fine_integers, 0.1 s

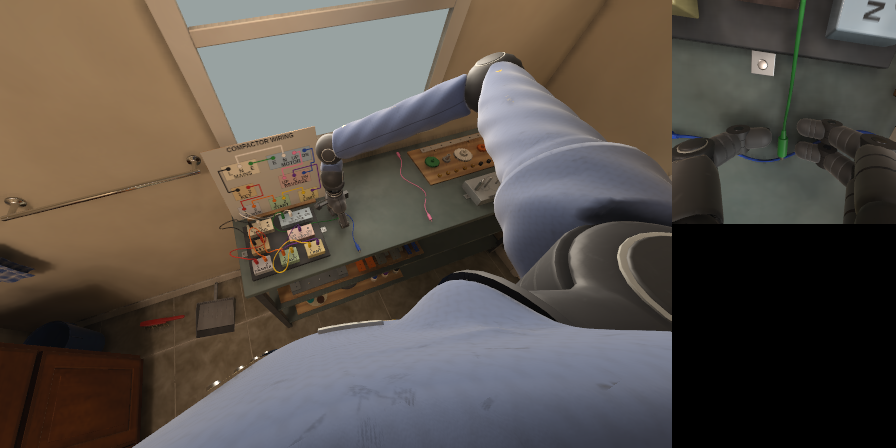R 649 -223 866, 0 -9 -100, 100 8 -1, 28, tips 0 -26 159, 15 24 160, -15 24 160. Base. Head -19 58. Camera 123 -29 1733, 49 -17 -85, -33 -94 0
64879,-22254,86591,20885,22651,-1082,2757,0,-2582,15850,1517,2415,15988,-1517,2435,16014,0,0,0,-3348,10166

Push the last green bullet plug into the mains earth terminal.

64940,-22195,86441,20872,22628,-906,2214,0,-2182,15850,1517,2015,15988,-1517,2035,16015,0,-3,1,-3348,10164
